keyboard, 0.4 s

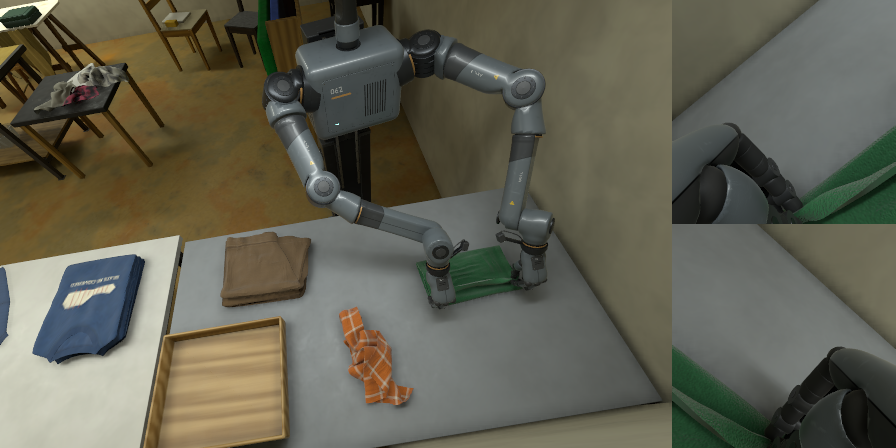R 228 955 351, -4 99 17, 17 17 -97, 0, tips 16 35 125, 24 50 125, 6 52 125, -13 47 121. L 472 951 394, -3 99 16, -18 -16 97, 0, tips 16 -37 124, 24 -53 125, 6 -53 126, -13 -48 121. Base. Camera 999, -9 82 56, 99 10 0

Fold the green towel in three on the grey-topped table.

R> d1 f3 s6 k1 L> f2 s4 k1
